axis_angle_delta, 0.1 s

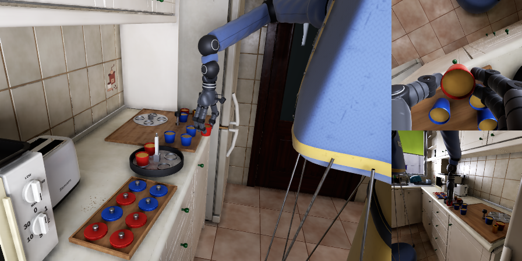R 557 -359 1001, 1 -1 -100, 29 96 0, 43, tips 0 -33 177, 15 32 178, -15 33 178. Base. Camera 156 759 1462, 35 -86 -38, -92 -39 4

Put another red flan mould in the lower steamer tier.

position: 0.7 5.7 0.5; rotation: 0.31 0.40 -0.86 1.4; gripper: 2.8; thumb: 0.0 1.3 -0.3; index: 0.0 -0.9 -0.2; middle: 0.0 -1.1 -0.2
base: 0.0 0.0 0.0
